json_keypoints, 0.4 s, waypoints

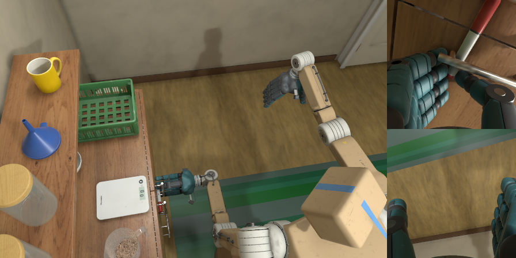R 730 -159 888, 1 -1 -100, 26 97 -1, 156, tips 0 -96 181, 43 93 184, 14 93 184, -14 93 184, -43 93 184. L 485 520 600, 2 100 -5, -36 5 93, 11, tips 0 20 180, 43 -18 184, 14 -17 184, -14 -17 184, -43 -17 184. Camera -83 509 2039, 52 -13 -84, -18 -98 4
{"right": {"points": [729.1, -156.9, 1008.3, 707.5, -243.8, 889.4, 753.1, -73.4, 887.3], "thumb": [0.0, -95.9, 180.6], "index": [42.7, 92.9, 183.6], "middle": [14.2, 92.9, 183.6], "ring": [-14.2, 92.9, 183.6], "little": [-42.7, 92.9, 183.6]}, "left": {"points": [482.3, 399.8, 605.4, 479.6, 520.5, 614.2, 490.9, 518.7, 584.9], "thumb": [0.0, 19.8, 180.3], "index": [42.7, -17.5, 184.1], "middle": [14.2, -17.5, 184.1], "ring": [-14.2, -17.5, 184.1], "little": [-42.7, -17.5, 184.1]}}

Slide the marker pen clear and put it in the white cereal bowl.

{"right": {"points": [729.0, -156.8, 1008.2, 707.4, -243.8, 889.2, 753.0, -73.4, 887.2], "thumb": [0.0, -95.8, 180.6], "index": [42.7, 92.8, 183.7], "middle": [14.2, 92.8, 183.7], "ring": [-14.2, 92.8, 183.7], "little": [-42.7, 92.8, 183.7]}, "left": {"points": [481.4, 400.0, 606.3, 478.9, 520.7, 614.0, 489.4, 519.0, 586.4], "thumb": [0.0, 20.9, 180.3], "index": [42.7, -20.4, 183.9], "middle": [14.2, -15.7, 183.1], "ring": [-14.2, -10.3, 183.2], "little": [-42.7, -10.3, 183.2]}}
